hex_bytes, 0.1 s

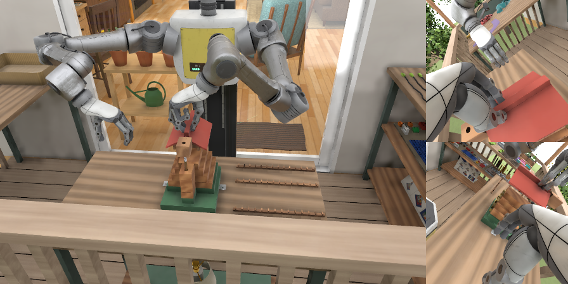R -337 591 883, 0 100 0, 99 0 -11, 74, tips 11 6 134, 25 96 135, 7 96 136, -12 97 131. L -86 505 802, 0 100 0, 99 0 -11, 9, tips 16 -37 134, 25 -63 135, 7 -63 135, -11 -47 60. Base. Camera 1574, -1 57 82, 100 3 0

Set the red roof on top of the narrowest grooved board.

8008008008008008004A78008008008008008008008008008008008007FF80F80E7E081B821FFF800800800800800800800800800800800800800800800
